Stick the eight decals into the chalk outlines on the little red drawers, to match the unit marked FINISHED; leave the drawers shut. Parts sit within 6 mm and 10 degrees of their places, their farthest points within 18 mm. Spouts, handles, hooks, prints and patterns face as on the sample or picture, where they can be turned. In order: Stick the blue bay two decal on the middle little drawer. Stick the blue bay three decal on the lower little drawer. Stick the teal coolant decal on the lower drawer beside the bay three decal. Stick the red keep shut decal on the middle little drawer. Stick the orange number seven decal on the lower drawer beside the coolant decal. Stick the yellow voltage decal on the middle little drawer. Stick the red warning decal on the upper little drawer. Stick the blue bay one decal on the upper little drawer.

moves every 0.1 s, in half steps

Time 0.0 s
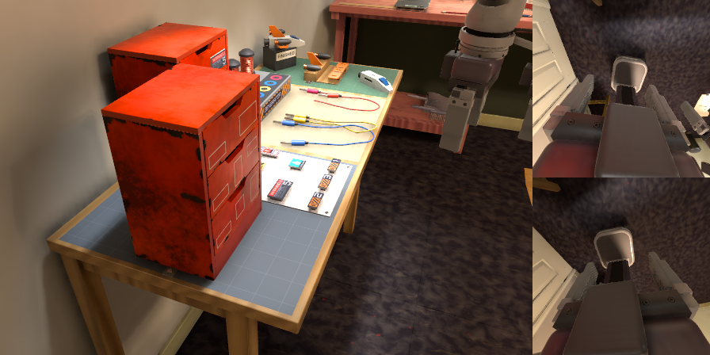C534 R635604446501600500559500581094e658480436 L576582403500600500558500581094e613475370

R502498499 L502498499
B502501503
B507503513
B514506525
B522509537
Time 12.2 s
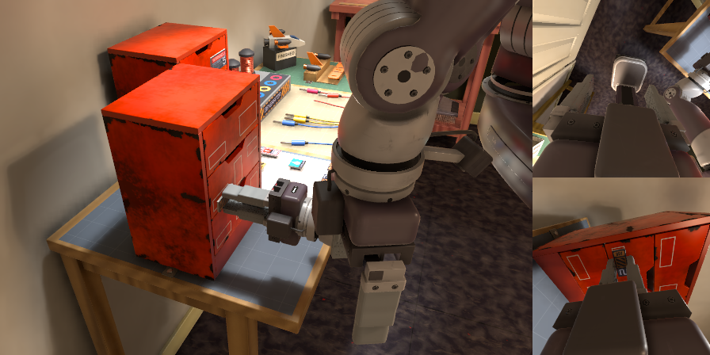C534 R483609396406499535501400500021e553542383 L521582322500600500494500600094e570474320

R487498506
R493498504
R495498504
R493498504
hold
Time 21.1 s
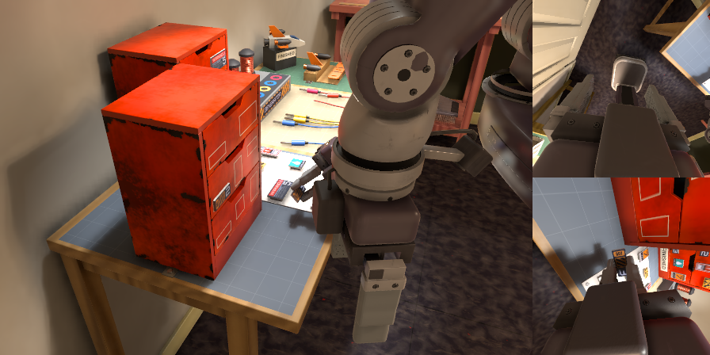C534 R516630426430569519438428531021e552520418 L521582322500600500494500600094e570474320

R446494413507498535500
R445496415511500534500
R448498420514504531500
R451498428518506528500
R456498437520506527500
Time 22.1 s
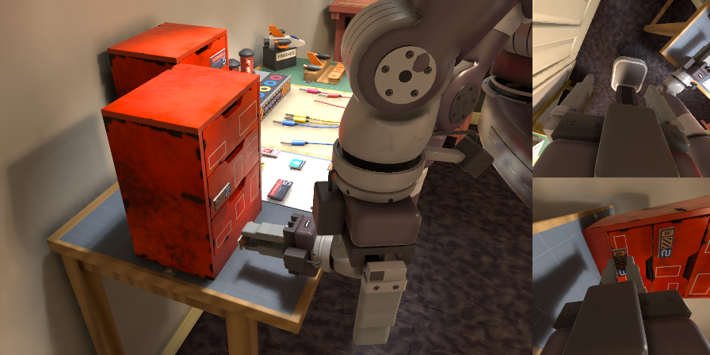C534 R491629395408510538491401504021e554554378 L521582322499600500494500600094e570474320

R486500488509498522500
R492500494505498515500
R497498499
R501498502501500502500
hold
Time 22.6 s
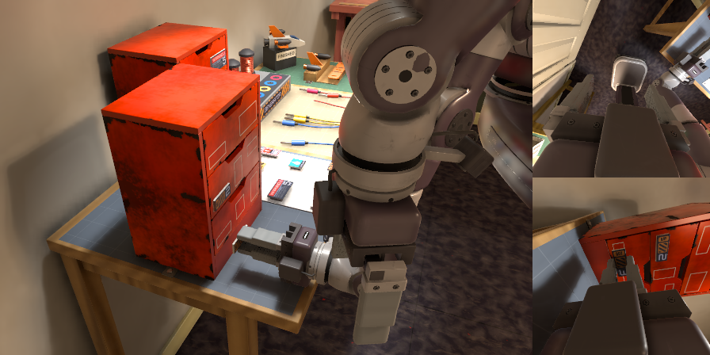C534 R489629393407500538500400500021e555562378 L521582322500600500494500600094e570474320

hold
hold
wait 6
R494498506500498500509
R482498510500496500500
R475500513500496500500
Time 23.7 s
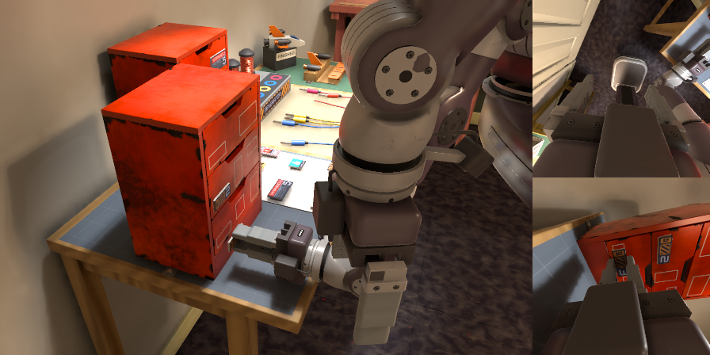C534 R486629395407500536500400500021e553562380 L521582322500600500494500600094e570474320

R473500513500496500500
R478498511
R488498508500498500500
R493498504
R493498504
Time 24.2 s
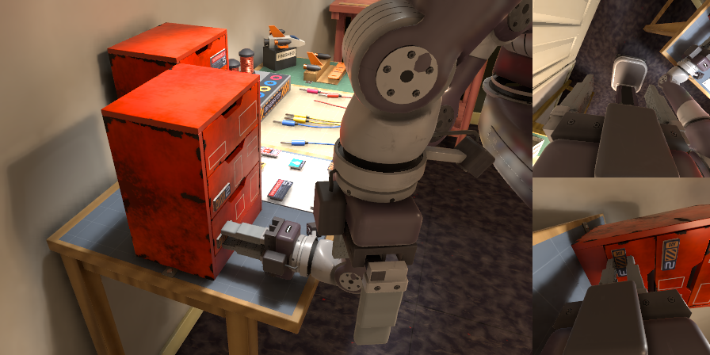C534 R482629396406500535500400500021e551563383 L522582322499600500493500600094e570474320

R493498504
R491498505
hold
R491498505500500500510
R491498505500500500509
hold
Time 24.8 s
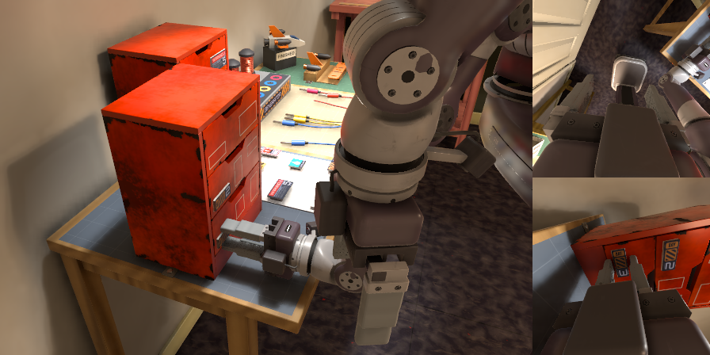C534 R482629396406500534500400500031e550563383 L522582322499600500494500600094e570474320

R493500504
hold
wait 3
R501500502
R512500498
R527498493499500496500
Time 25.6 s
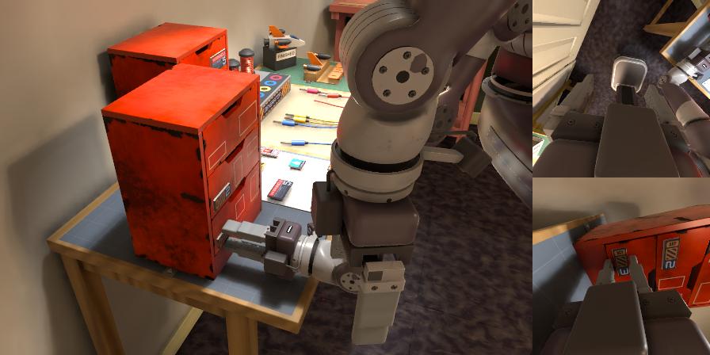C534 R483630396406501535499400500030e551563383 L521582322500600500494500600094e570474320

R539496491495500491500
R540496500492500484500
R534498514490500476518e508442504 Le498498501
R531498530486498471500
R531498542482496470500
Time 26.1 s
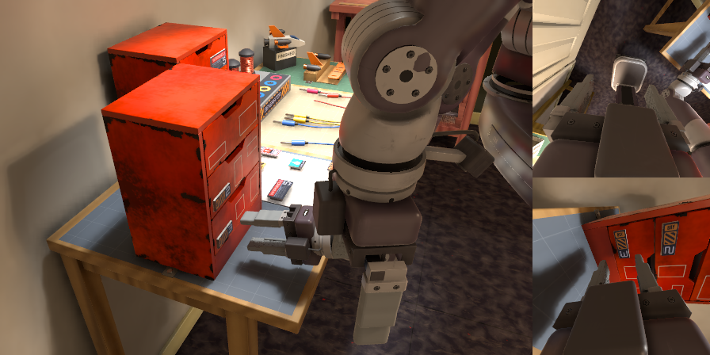C534 R493629399408523532479403510048e553549383 L521582322500600500494500600094e570474320

R535498554479494469500
R538496563478494471500
R542496577480494471500
R543496585482496470500
R543498593486498469500
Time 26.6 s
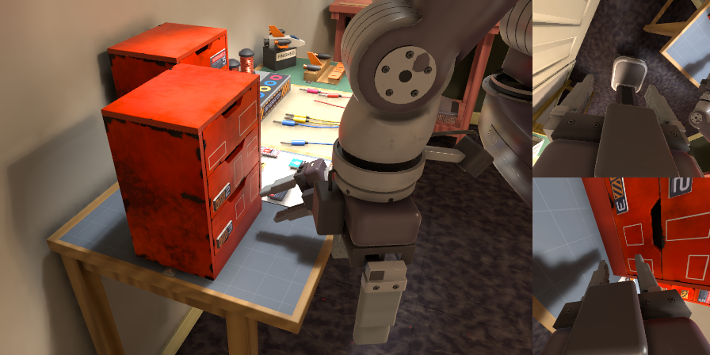C534 R504629419418554520451417525048e550530404 L521582322500600500494500600094e570474320

R543498598490500470500
R541498600496504470500
R539500601500506468500
R537502599503508465500
R533502599505508463500
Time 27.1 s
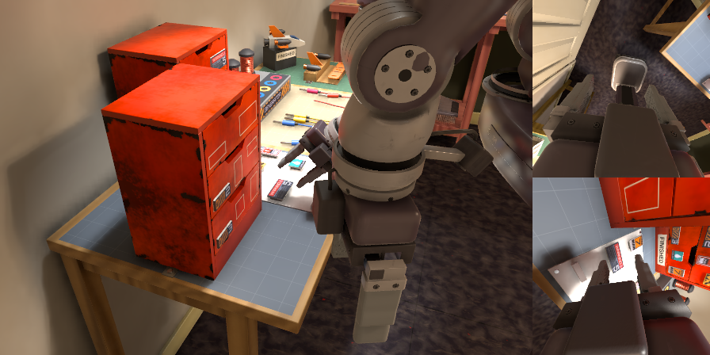C534 R515630446440577521429436530048e554517430 L521582322500600500494500600094e570474320

R529504596503506463500
R526506592499506465500
R522510585496506463500
R516512575493504465500
R507510554490502470500
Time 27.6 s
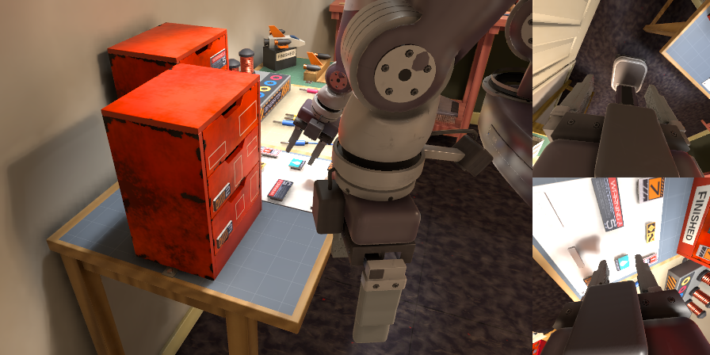C534 R521633469469593519413464535048e556512445 L521582322500600500494500600094e570474320

R502508539487500475500e482506535 Le500498500
R501508534489500478500e463500546 Le498502501
R500506525491500484500e453494549 Le500504500
R501506515494500489500
R500504513495500491500
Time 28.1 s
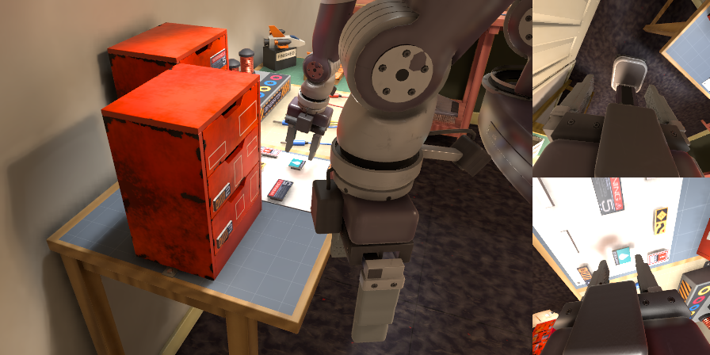C534 R521636476486598511409483537048e548512455 L521582322500600500494500600094e570474320

R499500509493500492500
R499502503491500492500
R497504505493500492500
R498510507492500488500
R497514505489500487500
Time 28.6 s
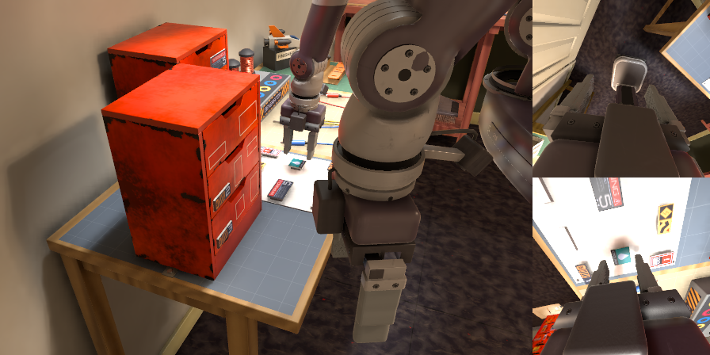C534 R521638478497600502408496538048e547516458 L521582322500600500494500600094e570474320

R498512501492500490500
R500506500
R502502499
R501500497500500500500
R501498497
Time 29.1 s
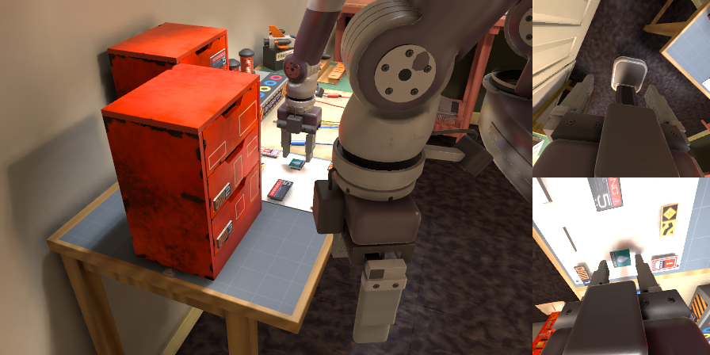C534 R520640478500600500408500538048e546520459 L521582322500600500494500600094e570474320

hold
hold
hold
R503496497
hold
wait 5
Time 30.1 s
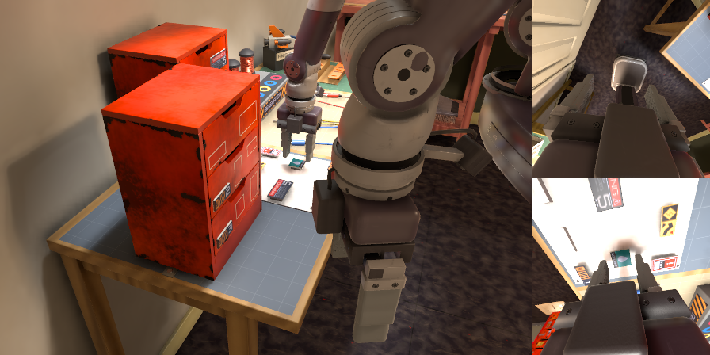C534 R521640478500600500408500538048e546520459 L521582322500600500494500600094e570474320

R501502497
R501508497
R501514497
R501516497
R501512497
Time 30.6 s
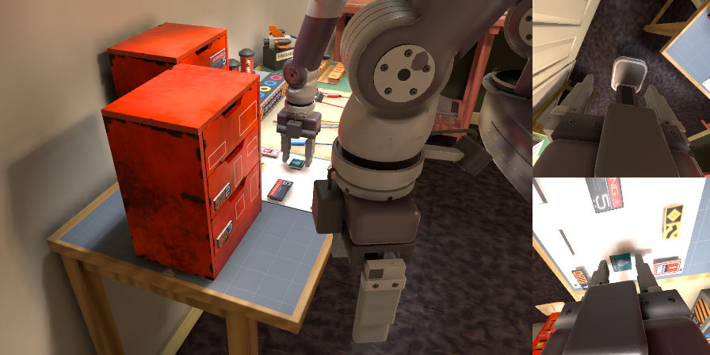C534 R520643478500600500408500538048e545522459 L521582322500600500494500600094e570474320

R503506497
R502502499
hold
hold
R501496497500500500479
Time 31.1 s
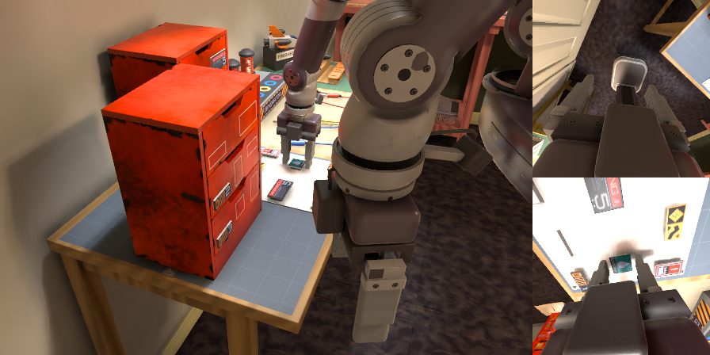C534 R520644478500600500408500538048e545524459 L521582322500600500494500600094e570474320

hold
hold
hold
hold
R504492499
R504486499501500502490
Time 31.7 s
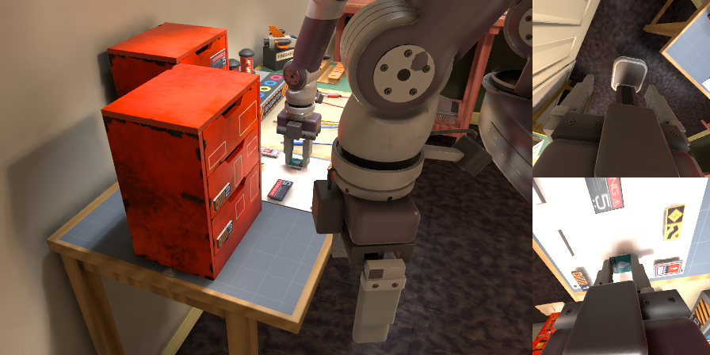C534 R521643478500600500408500538035e545523459 L521582322500600500494500600094e570474320

R503480497504500507500
R505476496508500512500
R506474492514500518500
R508476487518502523500e518470477 Le498498501
R508478479521502527500e518474471
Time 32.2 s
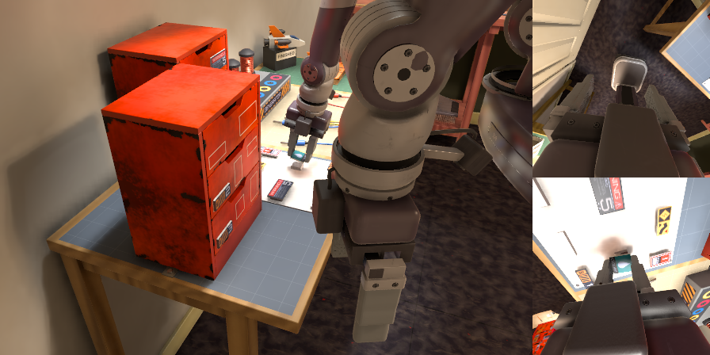C534 R522637476484598512409480538035e548515456 L521582322499600500494500600094e570474320

R505476469520500529500e510480472
R499476458516498530500e503486470
R496478449515498533500e497496465
R491480440513498534500e491506461
R486480433509498535500e486514458
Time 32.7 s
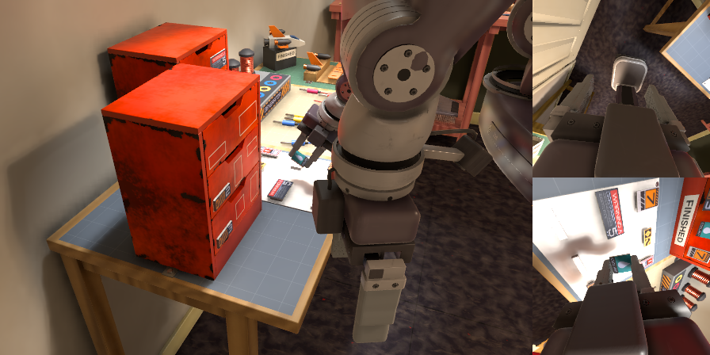C534 R520632462456586526420449531035e549512447 L521582322500600500493500600094e570474320

R484482425506496536500e482524458
R480484420502494537500
R476488415500494538500
R473488412500494538500
R469490411504494537500
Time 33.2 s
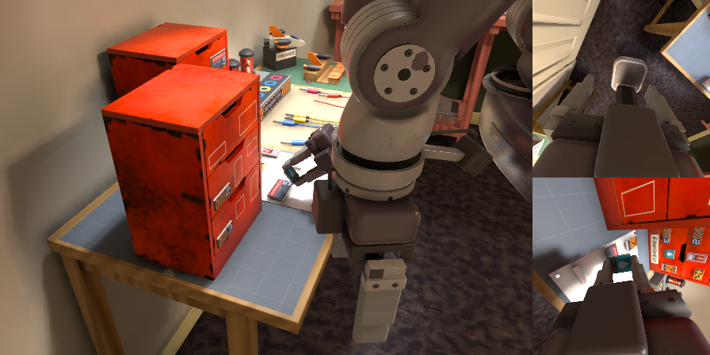C534 R514628439428565525441424527035e543521431 L521582322500600500494500600094e570474320

R466492410506496536500
R464492415509500535500
R464492421515502533500
R467494431519504532500
R470496440519506532500
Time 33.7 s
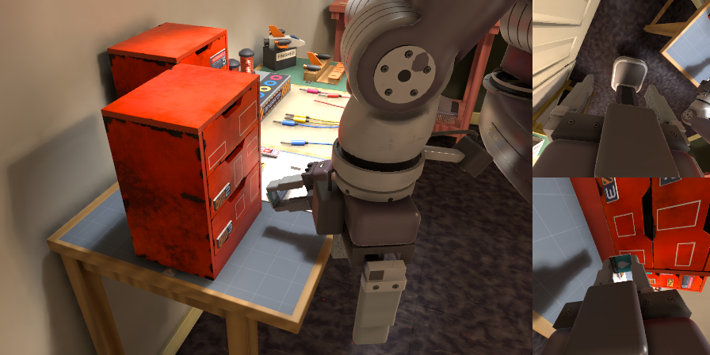C534 R503626419412536532468407516035e541536399 L521582322500600500494500600094e570474320

R471496451519506532500
R474498460518504530500
R478498471516502529500
R481498481514500529500
R487498487509500522500
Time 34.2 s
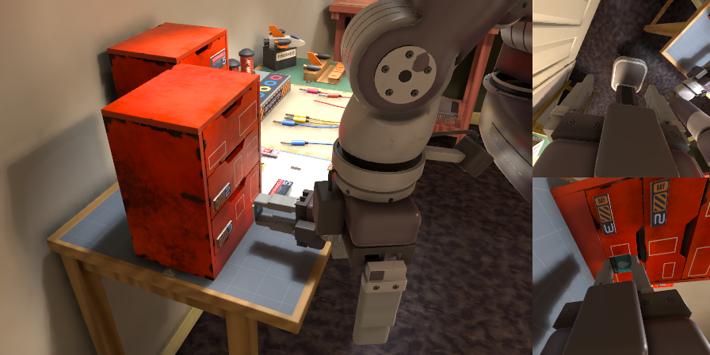C534 R496626410408505538496400502035e545554385 L521582322499600500494500600094e570474320

R494500494504500513500
R497498499503500508500
hold
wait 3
R503500501
R503500503
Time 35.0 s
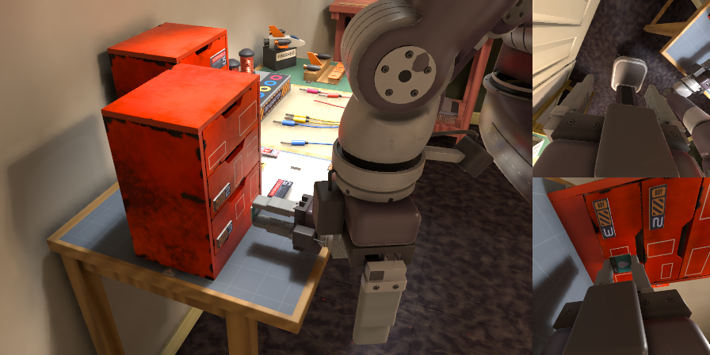C534 R496626409408500538500400500035e546558385 L521582322500600500494500600094e570474320

hold
hold
hold
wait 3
R492498503500498500509
R484498508500496500500
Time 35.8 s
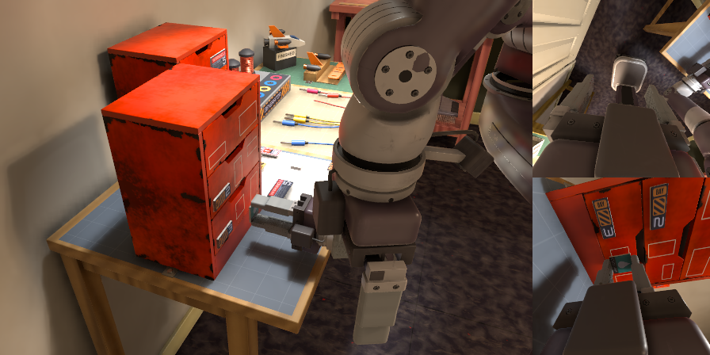C534 R494626410407500537500400500035e545558386 L521582322500600500494500600094e570474320

R474498511500496500500
R470498512500496500500
R478498509500496500500
R487498506
R493498504
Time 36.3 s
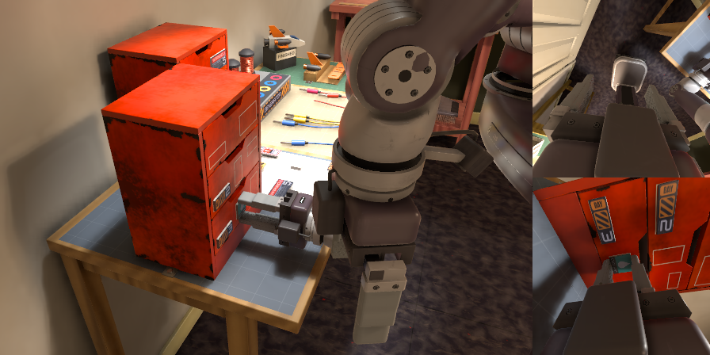C534 R489626412406500535500400500036e543558391 L521582322499600500493500600094e570474320

R492498503
R491498503
hold
R491498505
R491498505500500500510
R491498505500500500509
hold
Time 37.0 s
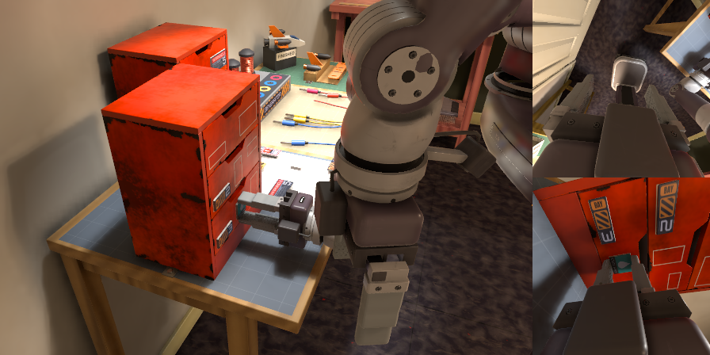C534 R489626412406500534500400500035e542558391 L522582322499600500494500600094e570474320

hold
hold
hold
hold
hold
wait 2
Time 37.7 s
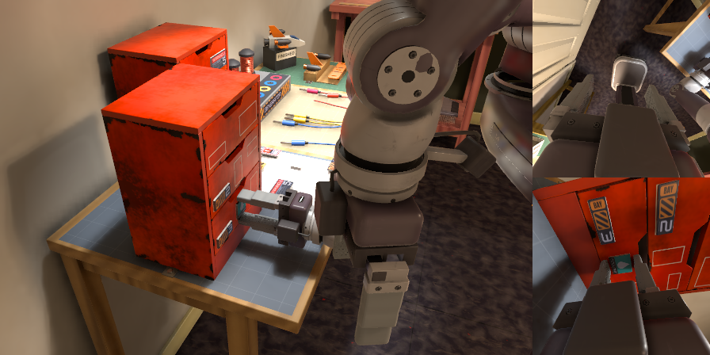C534 R488626412406500535500400500044e542558391 L522582322499600500494500600094e570474320

R500500500
R509500497
R527500493497500499500
R539496491497500492500
R539496498495500485500
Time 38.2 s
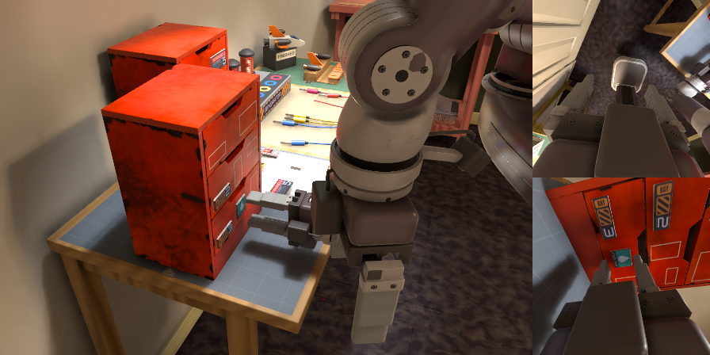C534 R494626411406505534495400502044e544556388 L521582322500600500494500600094e570474320

R533498510491500478518
R529498524486498471500
R530500534484496470500
R533500544482496470500
R536498553482496470500
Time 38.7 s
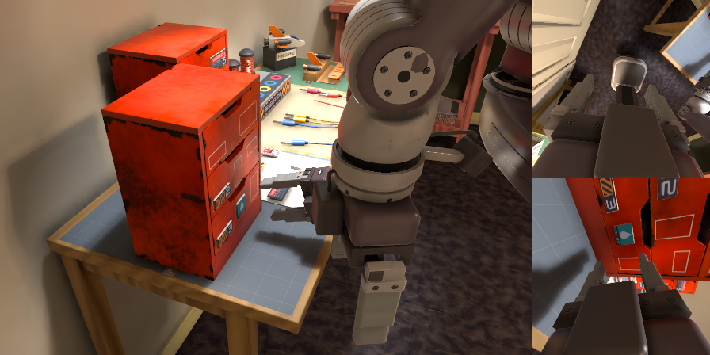C534 R503626419411535529468406515062e541540396 L521582322500600500494500600094e570474320

R538498565482496470500
R540500575484498470500
R540502584487500468500
R540502590493504466500
R534502592499506466500
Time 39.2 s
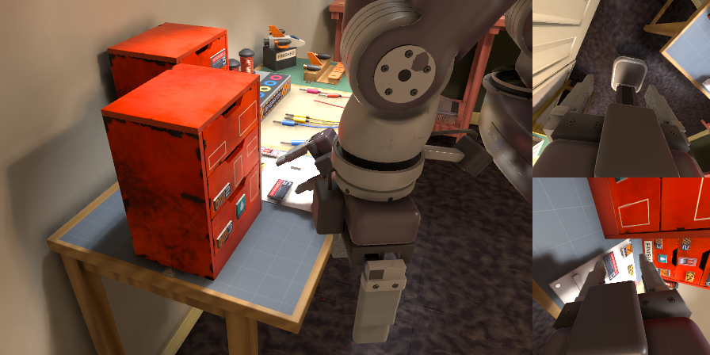C534 R514627441426563524442423526062e542524428 L521582322500600500494500600094e570474320

R530502591501508466500
R524504591501510466500
R517506591501508466500
R510508589499506465500
R503508587496506463500
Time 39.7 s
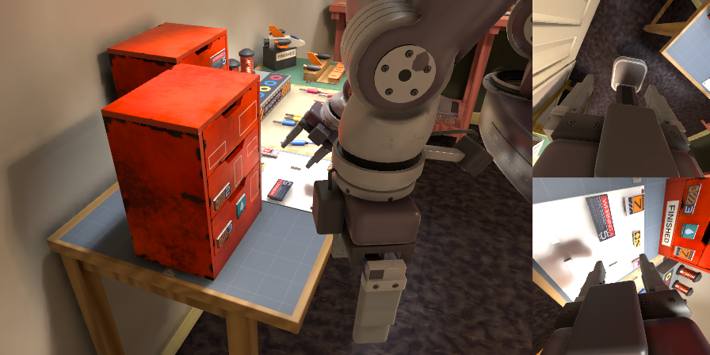C534 R518629466452584527422446530062e549512447 L521582322500600500494500600094e570474320

R492510585493504465500
R483512577487502468500
R474514568484502470500
R469516561482502470500e478528535 Le500502500
R466516549480502471500e473542532
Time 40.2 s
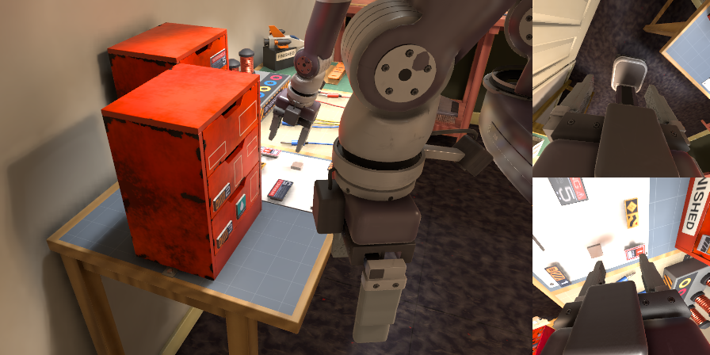C534 R512634486481597515410477536062e548514457 L521582322500600500494500600094e570474320

R463516540479500473500
R465516528479500475500
R473518515483500480500
R485514505489500487500
R492510501
